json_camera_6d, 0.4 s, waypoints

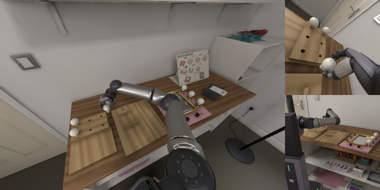R -239 81 635, 0 73 68, -99 -9 9, 39, tips 12 14 104, 20 66 105, 5 66 105, -8 36 46. Base. Head -40 43. Camera 600, 0 -73 -68
{"arm": {"position": [-0.239, 0.081, 0.635], "rotation": [-0.129, 0.675, -0.726, -0.992, -0.090, 0.092], "gripper": 0.039, "thumb": [0.012, 0.014, 0.104], "index": [0.020, 0.066, 0.105], "middle": [0.005, 0.066, 0.105], "ring": [-0.008, 0.036, 0.046]}, "base": [0.000, 0.000, 0.000], "head": [-0.700, 0.749]}

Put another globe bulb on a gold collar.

{"arm": {"position": [-0.085, 0.036, 0.676], "rotation": [-0.237, 0.663, -0.710, -0.972, -0.158, 0.177], "gripper": 0.024, "thumb": [0.014, 0.030, 0.101], "index": [0.020, 0.057, 0.104], "middle": [0.005, 0.058, 0.103], "ring": [-0.008, 0.036, 0.046]}, "base": [0.000, 0.000, 0.000], "head": [-0.700, 0.749]}
